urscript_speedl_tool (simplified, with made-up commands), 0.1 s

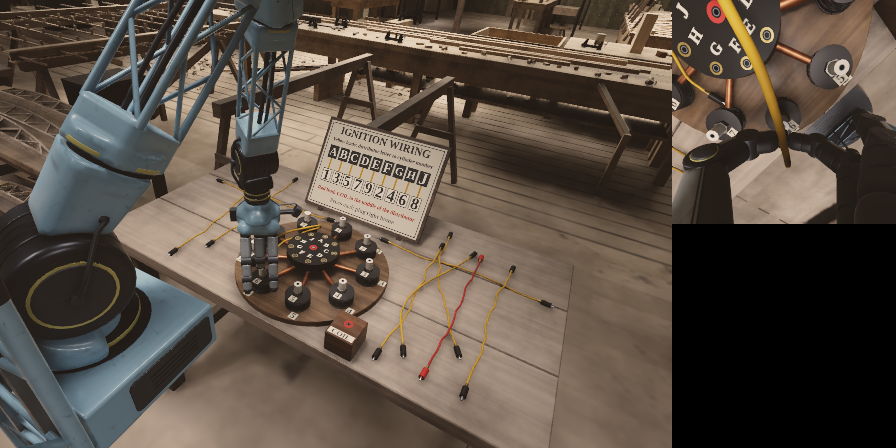R -150 646 775, 1 100 1, 14 1 -99, 7, tips 0 -17 157, 30 97 175, 0 13 160, -30 99 174. Base. Camera 1621, 3 56 83, 100 -6 0

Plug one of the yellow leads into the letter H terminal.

speedl(in_tool([0.018, -0.021, -0.025, 0.01, 0.01, -0.38]), a=5)
rq_move(255)
set_thumb([0.000, 0.000, 0.000])
set_index([0.000, -0.012, 0.008])
set_middle([0.000, 0.000, 0.000])
set_ring([0.000, -0.010, -0.001])
set_base([0.000, 0.000, 0.00])
